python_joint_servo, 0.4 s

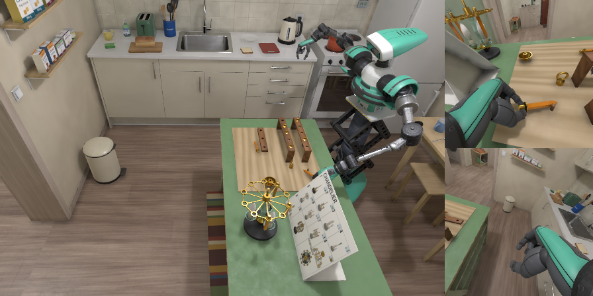R joints 96 116 -58 135 93 -81 56, 330 -398 380, 12 22 -97, 86 -50 -1, 16, tips 15 25 125, 15 68 125, 6 44 74, -10 40 66, -21 38 59. L joints 70 66 -89 73 107 -24 12, 590 384 49, 9 -44 -89, -98 -19 0, 2, tips 15 -33 124, 16 -55 126, 7 -44 64, -10 -41 57, -22 -41 52. Torso joints 290. Base. Camera 1470 1267 1278, -24 -69 -68, -95 30 4
right.servo_j([1.680, 2.025, -1.016, 2.349, 1.620, -1.407, 0.974])
right.gripper.move(0.016)
right.move_thumb(0.015, 0.025, 0.125)
right.move_index(0.015, 0.068, 0.125)
right.move_middle(0.006, 0.044, 0.074)
right.move_ring(-0.010, 0.040, 0.066)
right.move_little(-0.021, 0.038, 0.059)
left.servo_j([1.225, 1.144, -1.562, 1.269, 1.872, -0.419, 0.218])
left.gripper.move(0.002)
left.move_thumb(0.015, -0.033, 0.124)
left.move_index(0.016, -0.055, 0.126)
left.move_middle(0.007, -0.044, 0.064)
left.move_ring(-0.010, -0.041, 0.057)
left.move_little(-0.022, -0.041, 0.052)
torso.move(0.290)
base.move(0.000, 0.000, 0.000)

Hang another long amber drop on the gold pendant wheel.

right.servo_j([1.680, 2.024, -1.014, 2.348, 1.622, -1.408, 0.974])
right.move_middle(0.006, 0.043, 0.074)
left.servo_j([1.432, 1.141, -1.723, 1.419, 1.311, -0.549, 0.720])
left.gripper.move(0.000)
left.move_thumb(0.017, -0.050, 0.118)
left.move_index(0.019, -0.038, 0.119)
left.move_middle(0.007, -0.045, 0.063)
left.move_ring(-0.010, -0.042, 0.056)
left.move_little(-0.021, -0.041, 0.051)
